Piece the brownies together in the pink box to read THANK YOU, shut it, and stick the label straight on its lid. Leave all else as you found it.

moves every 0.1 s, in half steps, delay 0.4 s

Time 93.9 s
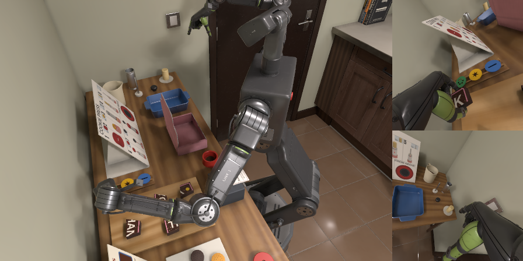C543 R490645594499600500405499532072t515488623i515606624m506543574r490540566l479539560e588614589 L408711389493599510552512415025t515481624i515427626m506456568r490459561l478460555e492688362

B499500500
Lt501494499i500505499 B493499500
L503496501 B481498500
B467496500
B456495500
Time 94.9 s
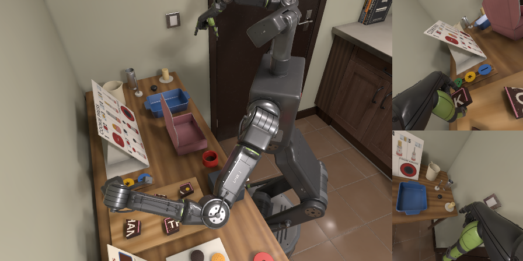C543 R505645591499600500405499532072t515488623i515606624m506543574r490540566l479539560e608614585 L424707386494599510552512415024t515480624i515427625m506456568r490459561l478460555e510687357

B457495500
B467496499
Lt499495499 B480497500
B493499500
hold
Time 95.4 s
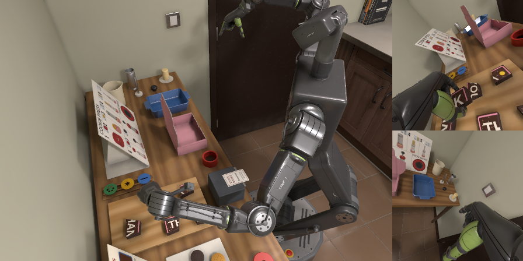C543 R536645584499600500405499532072t515488623i515606624m506543574r490540566l479539560e635613578 L455706379493599510552512415023t515480624i515427625m506456568r490459561l478460555e539687351

hold
hold
hold
hold
hold
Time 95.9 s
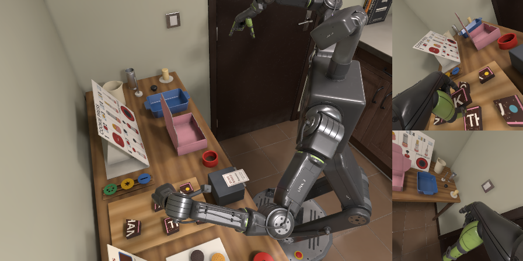C543 R543646583499600500405499532072t515488623i515606624m506543574r490540566l479539560e640613577 L461707378493599510552512415023t514480624i515427625m506456568r490459561l478460555e544687350

hold
hold
hold
L519462511500498500500
L537424528500496500500
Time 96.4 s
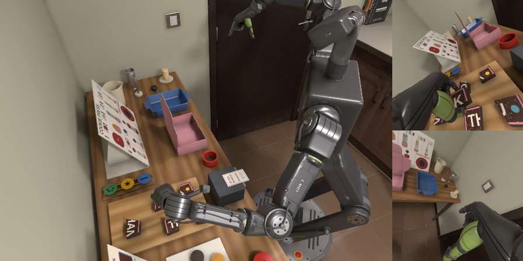C543 R543645583499600500405499532072t515488623i515606624m506543574r490540566l479539560e641614577 L462707378493599510552512415023t514480624i515427625m506456568r490459561l478460555e544687350

L545408552500492500500t501496500
L544410576500490500500
L537420595502486499500
L531434606502484499500
L526446614503480501500
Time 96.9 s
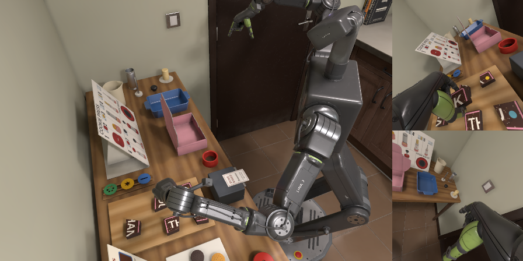C543 R543645583499600500405499532072t515488623i515606624m506543574r490540566l479539560e641614577 L466697382493599510554512417023t514480624i515427625m506456568r490459561l478460555e546685347

L524456618503478501500e449498543
L521466622503476501500e439502561
L518472627503472501500e433500577
L513480627503468501500e431500592
L510488627503466501500
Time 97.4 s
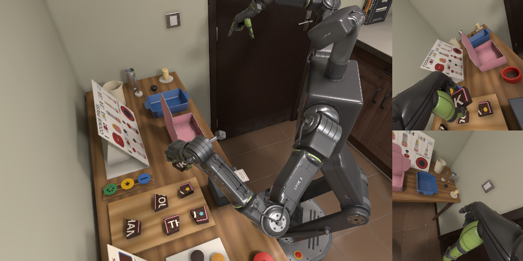C543 R543645583499600500405499532072t515488623i515606624m506543574r490540566l479539560e641614577 L475678410491599509566513426023t515480624i515428625m506456568r490459561l479460555e537682353

L507498629502464503500
L504504628500462504500
L500514626502458503500
L495522625502456503500
L490534621500454504500
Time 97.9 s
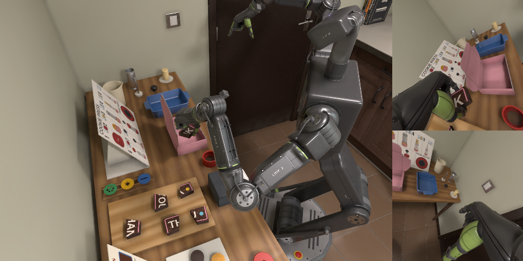C543 R543646583499600500405499532072t515488623i515606624m506543574r490540566l479539560e641614577 L479673442488599508582514445023t515480624i515428625m506456568r490459561l479460555e522682373

L487546616499450506500e501486628
L480562606499448506500e503468608
L471574592500448504500e513470601
L466586572500452504500e525488598
L463596557500458504500e529486589
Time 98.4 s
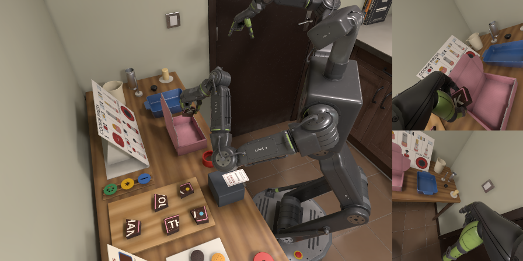C543 R543646583499600500405499532072t515488623i515606624m506543574r490540566l479539560e641614577 L477680481482598502597518486024t515480624i515428625m506456568r490459561l479460555e514679416

L462596534500464504500e524478570
L464590514501470502500e522478557
L474560500503482501500e516490535
L490522495
hold
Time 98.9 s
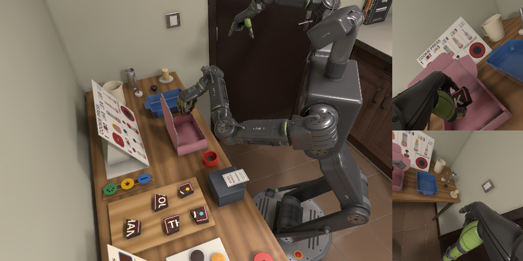C543 R543645583499600500405499532072t515488623i515606624m506543574r490540566l479539560e641613577 L469703503479597492593523529024t515481624i515428625m506456568r490459561l479460555e520672441

hold
hold
hold
L500500496
hold
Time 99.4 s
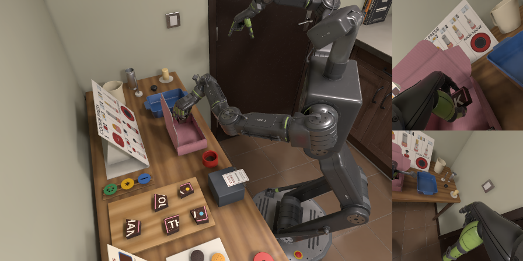C543 R543645583499600500405499532072t515488623i515606624m506543574r490540566l479539560e641613577 L464713504479597490589523539024t515481624i515428625m506456568r490459561l479460555e521671445

L501500494
hold
hold
hold
L481504489500502500500e497492499
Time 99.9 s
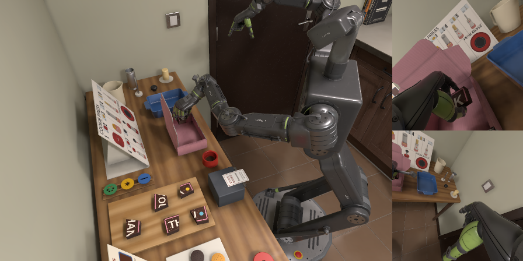C543 R543645583499600500405499532072t515488623i515606624m506543574r490540566l479539560e641613577 L464713504479597491589523539024t515481624i515428625m506456568r490459561l479460555e521671445

L462512482500504500500e493486497
L465526482e497488499
L481538489e503498505
L494542494
L501538497
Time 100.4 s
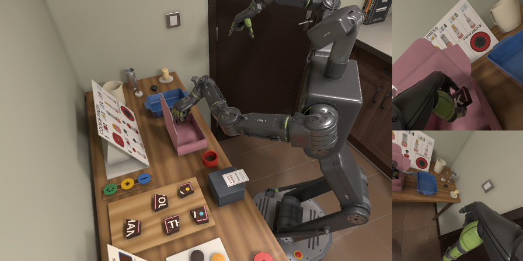C543 R543645583499600500405499532072t515488623i515606624m506543574r490540566l479539560e641613577 L461715503479597490590523538024t515481624i515428625m506456568r490459561l479460555e521671444

L502532496
L498524494
L500512496
hold
hold
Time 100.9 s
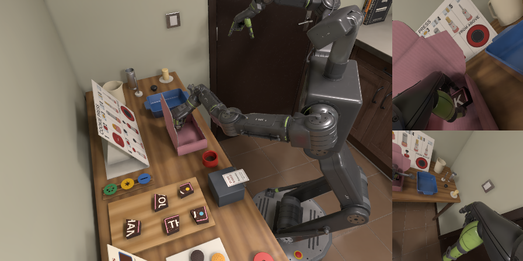C543 R543645583499600500405499532072t515488623i515606624m506543574r490540566l479539560e641614577 L457726501479597491590523538024t515481624i515428625m506456568r490459561l479460555e522673445

L506500498t500496499i500504499
L510500501t500499500i500501500
L510500501t500502500i500499500
L507500500498502501500t500504500i500497500
L506494498497502509500t500506500i500496500
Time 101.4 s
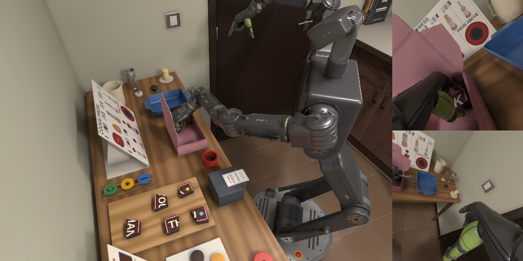C543 R543645583499600500405499532072t515488623i515606624m506543574r490540566l479539560e641613577 L457728501479597491590523537023t515480624i515427625m506456568r490459561l479460555e523673446

L505488497493502519500t500508500i500494500m500500503r500500502l500500502
L504484495492502524500t500508500m500500505l500500503
L505484497492504524500t500502500i500498500m500500505
L505488497492504522500t500499500r500500502
L506494498494502516500m500500502l500500502
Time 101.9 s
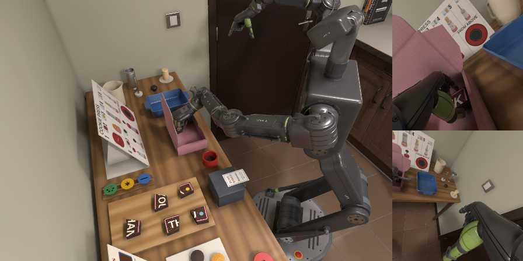C543 R543645583499600500405499532072t515488623i515606624m506543574r490540566l479539560e641613577 L458727502472595488589530536031t515485624i515422625m506456568r490459561l478460555e523674445

L505496497497500509500r500500502
Lr500500502
Ll501501501
Lr500501501
hold
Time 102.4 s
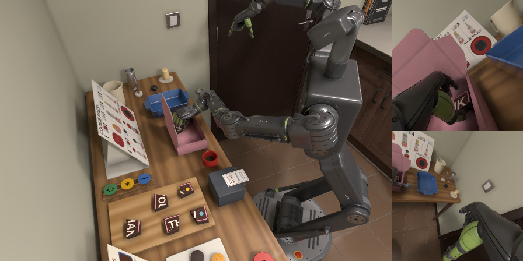C543 R543645583499600500405499532072t515488623i515606624m506543574r490540566l479539560e641613577 L459725502456588484583547531034t515487624i515420625m506456574r490459564l478460559e523676445

hold
L502496499
hold
hold
L502496496
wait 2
L502500499t500488500i500512500
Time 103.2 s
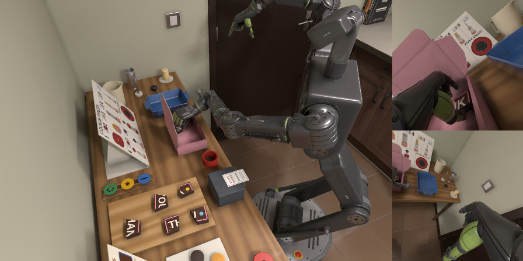C543 R543645583499600500405499532072t515488623i515606624m506543574r490540566l479539560e641613577 L459725502456588484583547531034t515487624i515420625m506456574r490460566l479461560e523676445

L501502502
L500504500t500493500i500504500
L498502497t501496499i501505499m500500499r500500499l500500499
L496502493t501497499i501505499m500500497r500500497l500500498
L494500494l500500497
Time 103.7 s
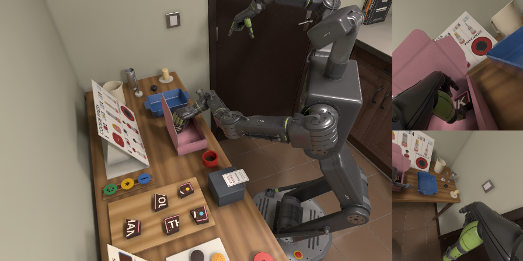C543 R543645583499600500405499532072t515488623i515606624m506543574r490540566l479539560e641613577 L459725502456588484583547531021t515479624i515428626m506456574r490460566l479461560e524676446

L491498494t500498500m500500497r500500497
L491498494i500502500m500500497r500499498l500499498
L494498494t500498500r500499498l500499498
L497498495i500502500m500500498
Lt500498500
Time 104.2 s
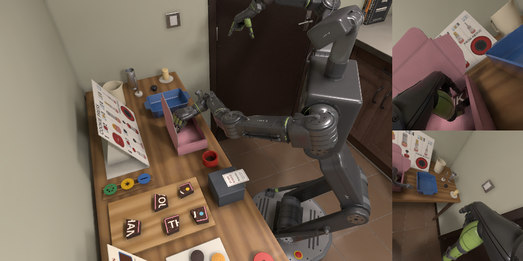C543 R543645583499600500405499532072t515488623i515606624m506543574r490540566l479539560e641613577 L457726502456588484583547531014t516474623i516434625m506456571r490460563l479461557e524676446

L502496496t499501501i499497501m500500502r499500502l500500502
L506490498m500500503
L509482499r500500502
L512468500m500500502r500500502l500500502e491480497
L513456501m500500502r500500502
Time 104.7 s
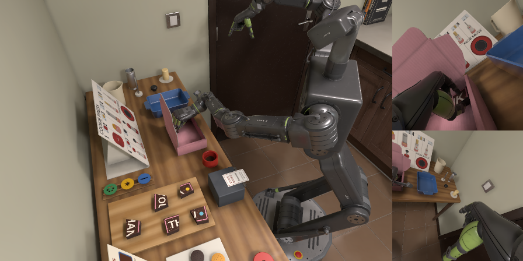C543 R543645583499600500405499532072t515488623i515606624m506543574r490540566l479539560e641613577 L456726501456588484583547531012t516473624i516435625m507456569r490459561l478460556e524676446

L513448501m500500502r500500502
L513450501m500500502
L510460501l501501501
L507474500
L503484498
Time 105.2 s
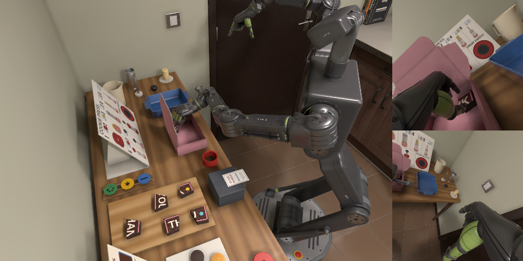C543 R543645583499600500405499532072t515488623i515606624m506543574r490540566l479539560e641613577 L459717502456588484583547531015t515475625i515432626m507457572r490459565l478460559e521672444

hold
hold
hold
L539472501501508497500t500510500i500489500
L578444502500518493500t500522500i500477500
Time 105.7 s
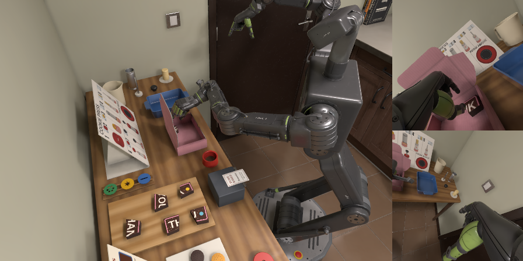C543 R543645583499600500405499532072t515488623i515606624m506543574r490540566l479539560e641613577 L460711502456588484583547531015t515474625i515432626m507457574r490459566l479461560e520669443

L592430488500528488500t500523500i500477500e467470445
L594426475501536483500i500486499e464464430
L583430456502544477500e466472410
L568438435502550470500e470478386
L546450416503554467500e478482362
L526460404504554469500e491484346
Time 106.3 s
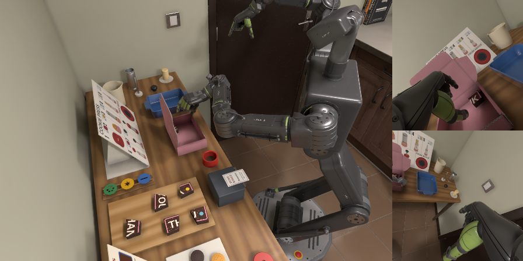C543 R543646583499600500405499532072t515488623i515606624m506543574r490540566l479539560e641614577 L476700502460591491589541517047t515496625i515410626m507457574r490459566l479461560e513663431

L509474389505554471500
L496484376506556472500
L483492370505552478500
L476498370505548482500
L468506373504542488500
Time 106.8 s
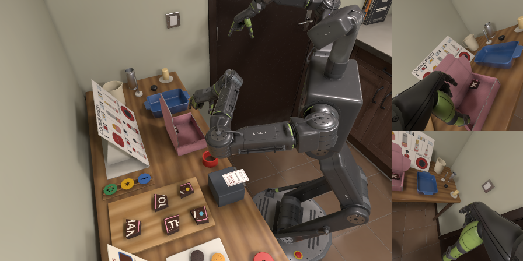C543 R543646583499600500405499532072t515488623i515606624m506543574r490540566l479539560e641614577 L490686482485599507595517473052t515499625i515407625m507457574r490459566l479461560e509659392

L465512375503538493500
L464518378502534499500
L461520380502532503500e561488437
L461524380500528507500e552488452
L462528382499526510500e542494466
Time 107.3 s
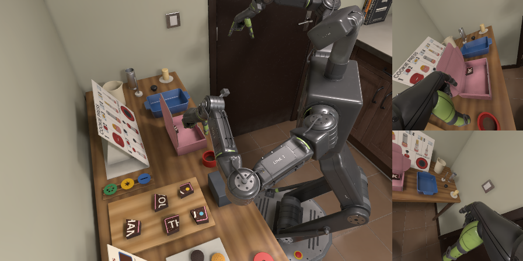C543 R543645583499600500405499532072t515488623i515606624m506543574r490540566l479539560e641614577 L484687448506599512575503434052t515499625i515407625m507457574r490459566l479461560e527660354

L463532384498524511500e536494472
L463534384497520514500
L466536384496518517500
L467540386495518518500
L472546387494516516500
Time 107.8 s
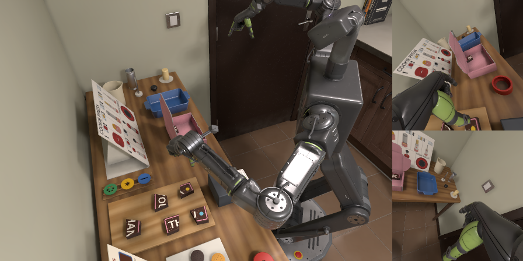C543 R543645583499600500405499532072t515488623i515606624m506543574r490540566l479539560e641613578 L473694415504599511554507416052t515499625i515407625m507457574r490459566l479461560e541657341

L479550390495512515500
L488550403496508512500
L498546423497506509500
L502528456
L503508486498502501500
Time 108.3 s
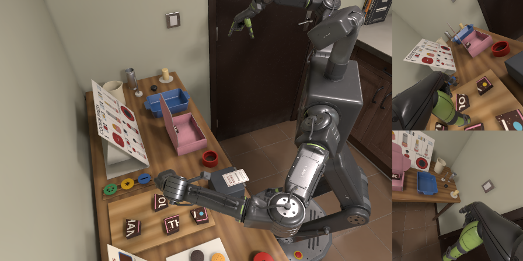C543 R543645583499600500405499532072t515488623i515606624m506543574r490540566l479539560e641614577 L463706383492599508539510409052t515499625i515407625m507457574r490459566l479461560e546658338

hold
hold
L503498501
hold
L504506500t500496500i500503500
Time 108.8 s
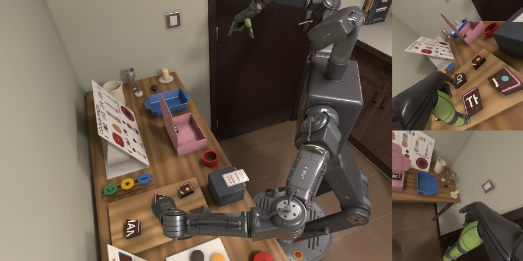C543 R543645583499600500405499532072t515488623i515606624m506543574r490540566l479539560e641614577 L461714369487599507535511407052t515499625i515407625m507457574r490459566l479461560e546659338

L506520501
L506532501t500501500i500502500
L506538501t500497500i500506500m500500499r500500499l500500499
L506536501t500499500i500501500m500500501r500500501l500499500
L503532501t500496500i500504500m499500500r500501500l500500499
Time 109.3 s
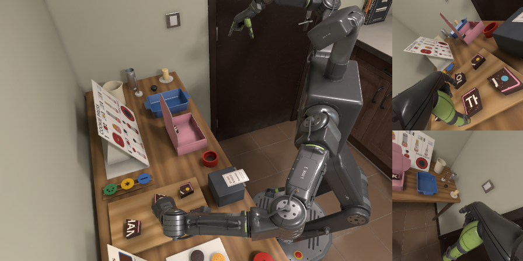C543 R543645583499600500405499532072t515488623i515606624m506543574r490540566l479539560e641614577 L462715369487599506535511407050t515498625i515409625m507457574r490459566l479461560e546660338

L502522499t501500500i500498500m500500501r500500501l500500501
L503508501i500498500
L501500502t500501500
hold
hold
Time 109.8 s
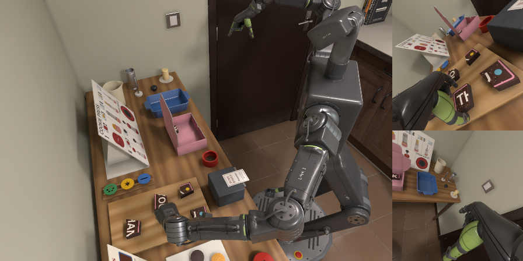C543 R543645583499600500405499532072t515488623i515606624m506543574r490540566l479539560e641614577 L462726369487599506535511407045t515495625i515414625m506457574r490460566l479461559e546663339

hold
hold
L504496502
hold
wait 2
Lt500491500i500511500
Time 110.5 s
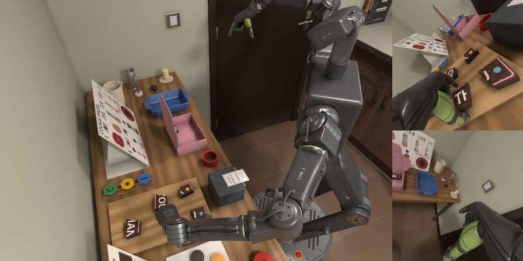C543 R543645583499600500405499532072t515488623i515606624m506543574r490540566l479539560e641614577 L462726369487599506535511407047t515496625i515411625m507457574r490459566l478461560e546663339

Lt500490500i500513500
Lt500490500i500512500
Lt500502500i500501500
Lt500498500i500504500m500500498r500500498l500500498
Lm500500497r500500497
Lt500495500m500500497r500500497l501500497
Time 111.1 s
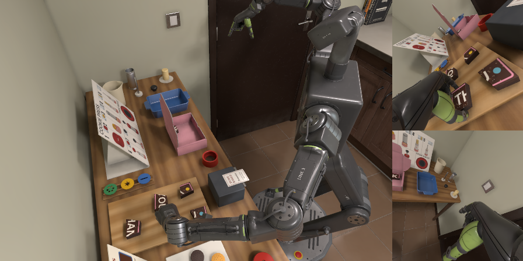C543 R543645583499600500405499532072t515488623i515606624m506543574r490540566l479539560e641614577 L462726369487599506535511407036t515489625i515420626m507457574r490459566l478461560e546663339

Li501504499m500500497r500500497
L503494501t501495499m500500497l501499498
L503488501r500499498l500499498
L500478500i500504500
L503466501
L503460501
L503456501
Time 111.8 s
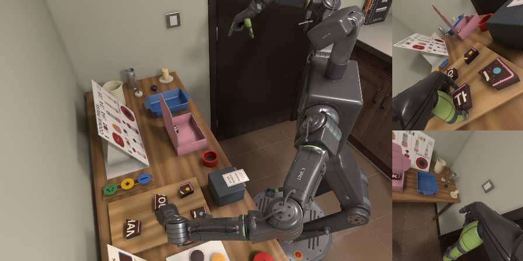C543 R543645583499600500405499532072t515488623i515606624m506543574r490540566l479539560e641614577 L463726369487599506535511407035t515489625i515422625m507457569r490459562l479460556e546662338

L503464501
L503482501t499495500i500505500m500500499
L502494499
hold
hold
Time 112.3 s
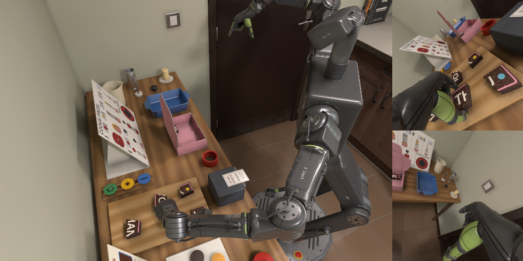C543 R543645583499600500405499532072t515488623i515606624m506543574r490540566l479539560e641614577 L462717369487599506535511407034t516488624i515422625m507457569r490459561l479460555e547659337

L487462520500498500500
L477430546500496500500e482486509
L488424577500490500500e491480504
L506432601500484500500e499484498
L524450615501480502500e507492496
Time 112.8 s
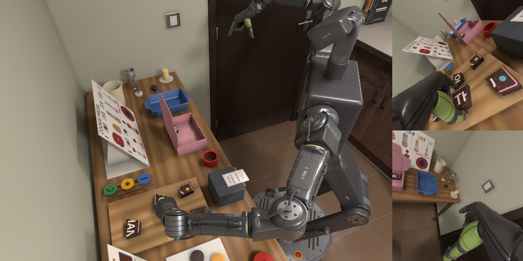C543 R543645583499600500405499532072t515488623i515606624m506543574r490540566l479539560e641614577 L462715369487599506535510407033t515488624i515423626m507457568r490459561l479460555e546659338

L538468621501474502500e507496496
L545486618503468501500e500498500
L547496617503464501500e487504509
L545502614503462501500
L543508610503460501500
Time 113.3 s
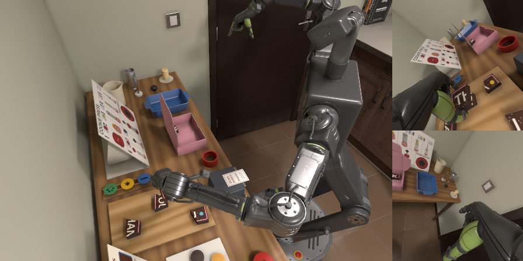C543 R543645583499600500405499532072t515488623i515606624m506543574r490540566l479539560e641613577 L462698395486599504548511413033t515488624i515423626m507457568r490459561l479460555e546656338

L541514612501454502500
L540518617502446503500
L534520619503440505500
L526522614502436506500
L516522606500434504500
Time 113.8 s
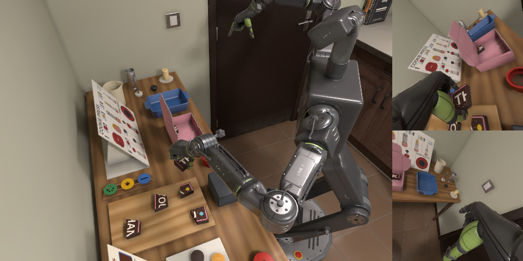C543 R543645583499600500405499532072t515488623i515606624m506543574r490540566l479539560e641613577 L475699426484599500574512434033t515487624i515423626m507457568r490459561l479460555e536662346

L507524600500436504500
L492526591499436506500
L473528584498436504500
L456526569498442504500
L440522551498452504500
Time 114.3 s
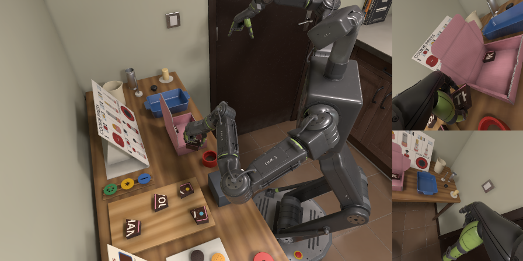C543 R543645583499600500405499532072t515488623i515606624m506543574r490540566l479539560e641613577 L482706457482598493598517486032t515487624i515423626m507457568r490459561l479460555e515678386

L449514528499468503500
L477506508
hold
hold
L500498496
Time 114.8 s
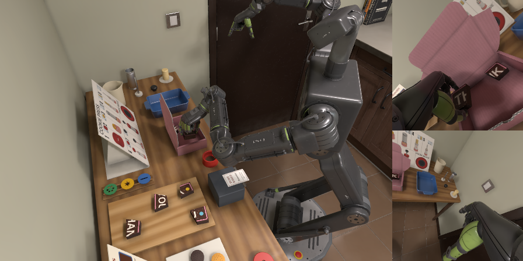C543 R543646584499600500405499532072t515488623i515606624m506543574r490540566l479539560e641613577 L472712476485597483592521534032t515487624i515423626m507457568r490459561l479460555e515681417

L499498498500500500500
L499502498
L494520494500498500500
L489540490
L493548493500498500500e506514501
